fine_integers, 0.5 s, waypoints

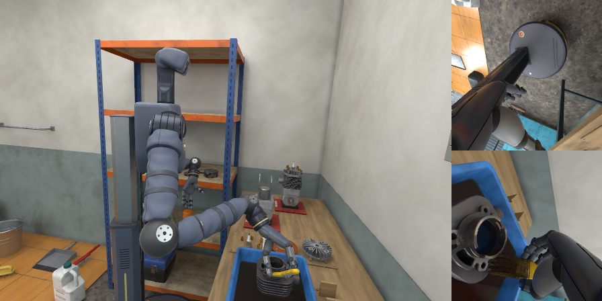R 406 -432 128, -19 -54 -82, 94 -33 0, 31, tips 6 22 124, 22 66 124, 5 69 126, -13 68 122, -27 88 110. L 198 150 119, 26 -88 -40, 57 -20 80, 96, tips 15 12 123, 21 -106 124, 4 -106 125, -13 -107 122, -28 -104 102. Base. Camera 116 -969 602, 20 96 -18, 98 -19 5
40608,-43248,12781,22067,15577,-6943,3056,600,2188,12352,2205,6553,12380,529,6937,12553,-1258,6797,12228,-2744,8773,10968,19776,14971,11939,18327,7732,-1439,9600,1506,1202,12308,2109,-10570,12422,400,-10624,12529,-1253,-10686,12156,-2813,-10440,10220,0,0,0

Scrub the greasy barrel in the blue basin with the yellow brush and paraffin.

38880,-42707,12581,22064,15575,-6939,1556,2100,6688,10452,2059,4446,11611,465,5480,11918,-1242,5998,11991,-2719,8782,10967,19862,14979,11990,18371,7604,-1384,9600,1506,1202,12308,2109,-10570,12422,400,-10624,12529,-1253,-10686,12156,-2813,-10440,10220,6,0,-7
